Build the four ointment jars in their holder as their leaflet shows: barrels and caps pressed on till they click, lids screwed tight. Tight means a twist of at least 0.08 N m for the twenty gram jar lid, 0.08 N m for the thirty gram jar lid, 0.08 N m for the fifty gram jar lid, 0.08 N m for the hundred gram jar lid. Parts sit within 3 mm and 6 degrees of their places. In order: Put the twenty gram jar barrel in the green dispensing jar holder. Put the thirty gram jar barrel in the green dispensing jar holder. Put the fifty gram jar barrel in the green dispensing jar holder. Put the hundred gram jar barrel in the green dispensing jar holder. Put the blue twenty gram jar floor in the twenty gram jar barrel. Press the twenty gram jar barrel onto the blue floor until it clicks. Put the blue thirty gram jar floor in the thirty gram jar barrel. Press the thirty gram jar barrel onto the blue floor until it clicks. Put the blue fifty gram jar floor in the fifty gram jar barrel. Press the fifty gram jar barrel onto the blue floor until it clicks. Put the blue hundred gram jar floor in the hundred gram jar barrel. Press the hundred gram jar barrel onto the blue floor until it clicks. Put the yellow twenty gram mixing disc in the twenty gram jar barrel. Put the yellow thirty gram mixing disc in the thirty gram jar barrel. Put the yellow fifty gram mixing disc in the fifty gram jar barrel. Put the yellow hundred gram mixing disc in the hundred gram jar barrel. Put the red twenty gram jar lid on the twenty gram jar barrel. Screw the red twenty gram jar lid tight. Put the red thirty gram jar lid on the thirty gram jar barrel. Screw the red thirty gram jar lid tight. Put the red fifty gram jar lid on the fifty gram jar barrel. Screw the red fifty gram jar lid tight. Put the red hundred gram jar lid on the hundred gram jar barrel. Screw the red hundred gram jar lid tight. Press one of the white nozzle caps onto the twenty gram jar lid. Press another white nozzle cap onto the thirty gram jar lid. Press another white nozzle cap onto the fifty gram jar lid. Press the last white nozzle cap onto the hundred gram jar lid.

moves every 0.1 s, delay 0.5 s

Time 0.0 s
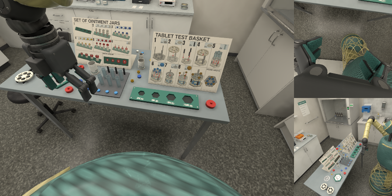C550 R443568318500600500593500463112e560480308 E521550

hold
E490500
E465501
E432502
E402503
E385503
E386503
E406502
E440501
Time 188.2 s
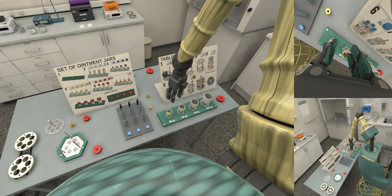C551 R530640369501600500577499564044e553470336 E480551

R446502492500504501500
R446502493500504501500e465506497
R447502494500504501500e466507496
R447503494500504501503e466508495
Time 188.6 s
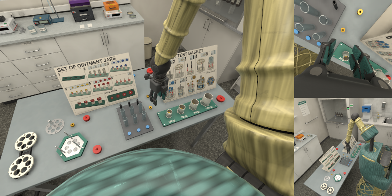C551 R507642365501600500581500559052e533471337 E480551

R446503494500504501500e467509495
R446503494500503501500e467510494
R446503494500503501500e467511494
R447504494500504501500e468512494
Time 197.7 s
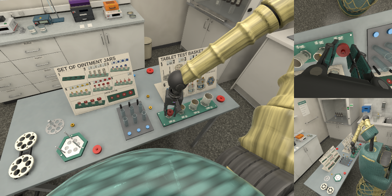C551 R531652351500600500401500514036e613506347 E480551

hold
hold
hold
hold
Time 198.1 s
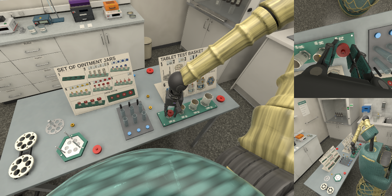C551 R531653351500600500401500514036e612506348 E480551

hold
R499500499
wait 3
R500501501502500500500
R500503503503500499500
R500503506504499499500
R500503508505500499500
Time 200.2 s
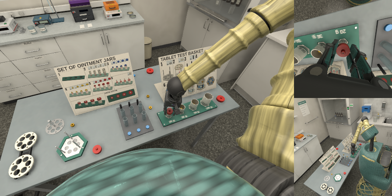C551 R531657357502599513401500514036e610509351 E480551

R500501500496500501500
hold
hold
hold
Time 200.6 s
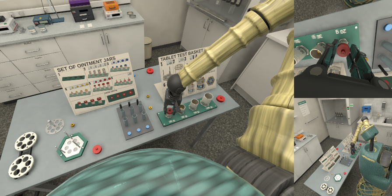C551 R531658358501600504401500514036e608508351 E480551

R499501499
R499503499500503500500
R499502499500521500500e503506502
R499502500500541500500
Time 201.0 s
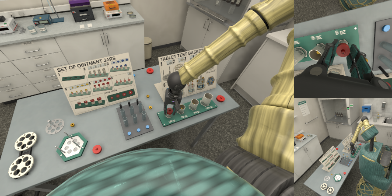C551 R531658358500600500401500514036e609508351 E480551

R499502500500550500500e511512500
R499503499500551500500
R499503499500551501500e512513500
R499503499500551501500
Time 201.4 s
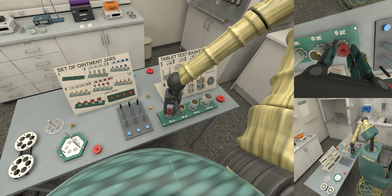C551 R531659358500600501406500535036e609509352 E480551

R499503500500552501500e512513500
R499503500500552501500
R499503500500551501500e512514499
R499503500500551500500
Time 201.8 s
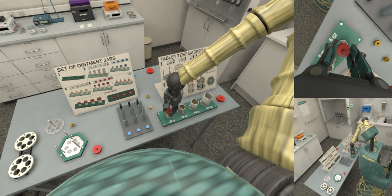C551 R531659358501600500458500591036e613513352 E480551

R499503500500552501500e510514499
R499503500500552501500e512515498
R499503500500551501500
R499503500500551501500e509513499
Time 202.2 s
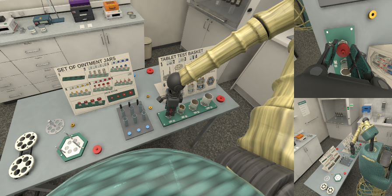C551 R532659358501600500533500594036e617518351 E480551

R498503500500552500500e510514500
R498503500500552501500
R499503500500551501500e508513499
R499503500500551501500
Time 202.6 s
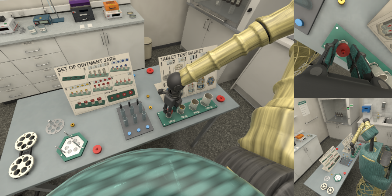C551 R531659358501600500585499552036e621522350 E480551

R499503500500551501500e509513498
R499503501500551501500
R499503501500548501500e509513498
R499503500500530501500
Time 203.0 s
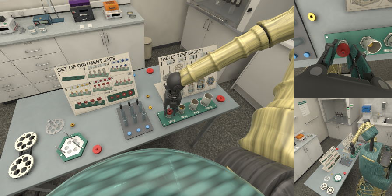C551 R531659358501600500595499467036e625526350 E480551

R499503500500511501500
hold
hold
R499503500500500501514
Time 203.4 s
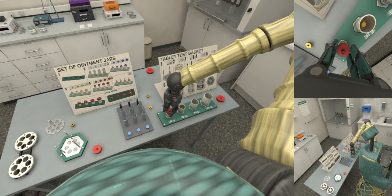C551 R531659358501600500550499414036e628530349 E480551

hold
hold
hold
R500499499500497500500
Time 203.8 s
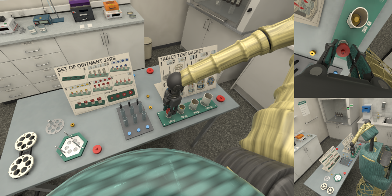C551 R531659358500600500547500412036e628531349 E480551

R499499499500479500500
R499499500500459500500e494493502
R499499500500451500500
R500500500500450500500e493491502
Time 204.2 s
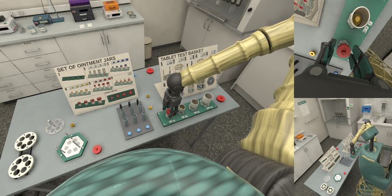C551 R531660358500600500547500412050e629532349 E480551

R500500500500450500500
R500499500500450500500e493491501
R500499500500450500500
R500500499500450500500e492491502
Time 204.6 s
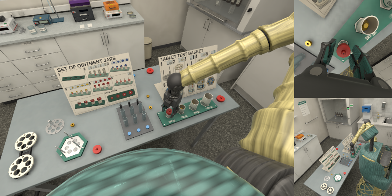C551 R531660358500600500589500454050e626529350 E480551

R499499500500450500500
R500499500500450500500e493491501
R500499500500450500500
R500500499500450500500e492491501
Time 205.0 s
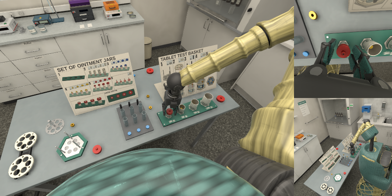C551 R531660358500600499598500520050e623524350 E480551

R499499500500450500500
R499499500500450500500e492491501
R500499500500450500500
R500500499500450500500e491491501
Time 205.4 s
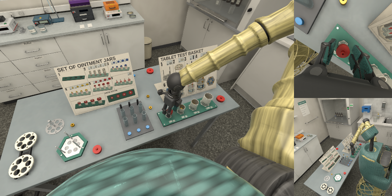C551 R531660358500600500549500587050e619520351 E480551

R500500500500450500500
R500500500500450500500e491491501
R499499500500450500500
R499499500500450500500e491491501
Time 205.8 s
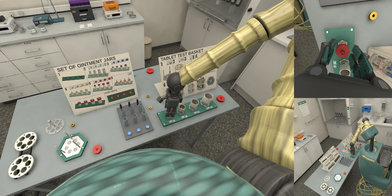C551 R531659358500600500474500597050e615516351 E480551

R499499500500450500500
R500500500500450500500e491491501
R500499500500450500500e492492500
R500499499500450500500
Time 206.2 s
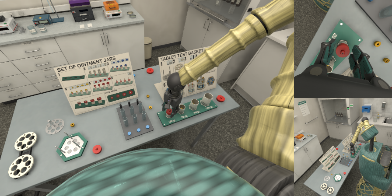C551 R531659358500600500414500551050e610511352 E480551

R499499499500450500500e489491500
R498499500500450500500
R500500500500450500500e490492501
R500500500500453500500e492494501
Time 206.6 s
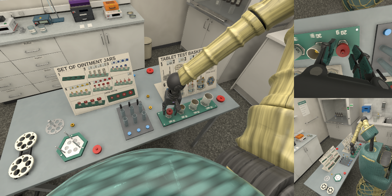C551 R531659358500600500403500477050e606508352 E480551

R500500500500471500500
R500500500500490500500
hold
R499499499500501500460
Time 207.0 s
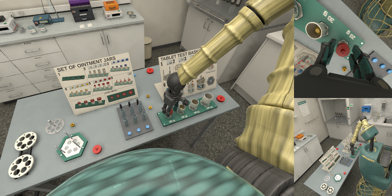C551 R531659358500600500438500421050e601503353 E480551

R499499499500501500460
R500500500500500500460
R500500500500500500463
hold
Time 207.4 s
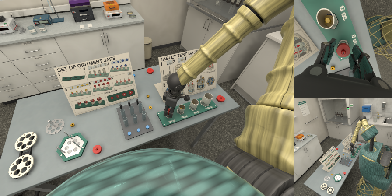C551 R531659358500600500461500408050e600503353 E480551

hold
hold
hold
hold
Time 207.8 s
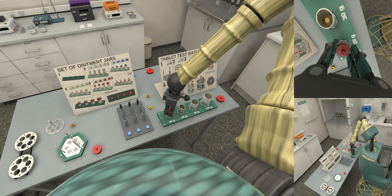C551 R531659358500600500460500408036e600502353 E480551

R500500500500503500500
R500501500500521500500e505505500
R500501500500541500500
R500502500500549500500e511510501
R500502500500550500500
R500503499500550500500e513512501
R500503499500551500500
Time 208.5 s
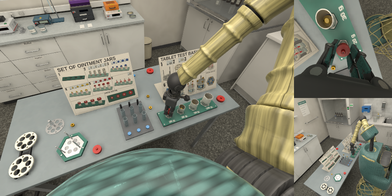C551 R531659358500600500448500414036e601503353 E480551

R499503499500551500500e513513501
R499503499500550501500
R499503499500550501500e513513500
R499503500500551501500
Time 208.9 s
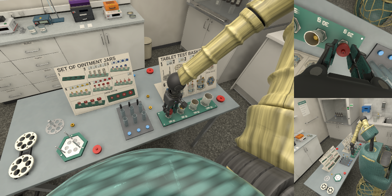C551 R531659358500600501404500473036e605507352 E480551

R499503500500551501500e513514500
R499503500500551500500
R499503500500551500500e512514500
R498503500500550500500
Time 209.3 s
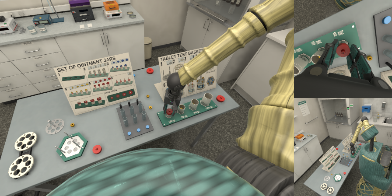C551 R532659358501600500417500556036e610511352 E480551

R499503500501550501500e511514499
R498503500501551500500
R498503500500551500500e510514500
R498503500500550500500
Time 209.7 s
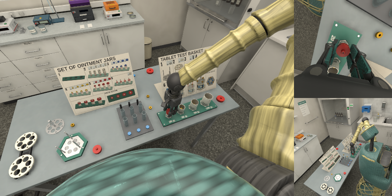C551 R532659358501600500480501598036e615516352 E480551

R499503500501551501500e512514498
R499503500501551501500
R499503500500550500500e509513500
R499503501500550500500
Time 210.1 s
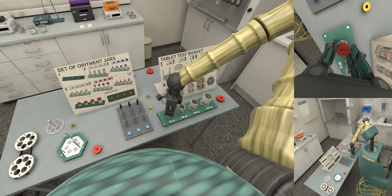C551 R532659358501600499554500584036e619520351 E480551

R499503501500551501500e510513498
R499503500500551501500
R499503500500551500500e507513500
R499503500500550500500
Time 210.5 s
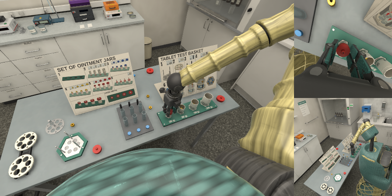C551 R531660358501600500597499523036e623525350 E480551

R499503500500550501500e508512498
R499503500500547501500
R500503500500530501500
hold
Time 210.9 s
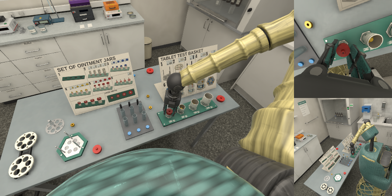C551 R531660358501600500590500457036e626529350 E480551

R499503500
hold
R499503500499500500514
hold
